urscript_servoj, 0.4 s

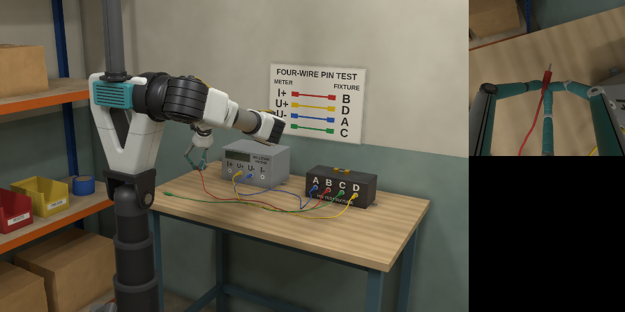R joints 68 13 -79 78 -119 64 -65, 595 183 81, 30 37 -88, 65 -75 -9, 5, tips 0 -14 199, 6 4 199, -2 4 196. Torso joints 462. Base. Camera -990 -990 716, 81 51 -28, 53 -85 0
servoj([1.1827, 0.2225, -1.3761, 1.3682, -2.0846, 1.1089, -1.1296])
rq_move(248)
set_thumb([0.000, -0.014, 0.199])
set_index([0.006, 0.004, 0.199])
set_middle([-0.002, 0.004, 0.196])
set_torso([0.462])
set_base([0.000, 0.000, 0.0000])

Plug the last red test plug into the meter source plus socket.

servoj([1.1846, 0.2731, -1.3713, 1.4661, -2.2585, 1.2171, -0.6934])
rq_move(222)
set_thumb([0.000, 0.008, 0.190])
set_index([-0.020, -0.012, 0.185])
set_middle([0.018, -0.013, 0.184])
